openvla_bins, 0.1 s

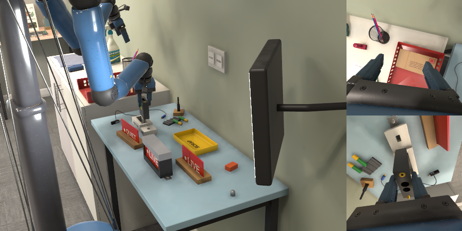R -134 -59 1967, -4 78 62, -96 15 -24, 35. L -277 -436 2346, 27 68 68, 50 51 -70, 94. Base. Camera 824, -5 -92 -38

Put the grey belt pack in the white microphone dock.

125 132 134 128 123 125 69 128 128 128 128 128 128 255 128 128 128
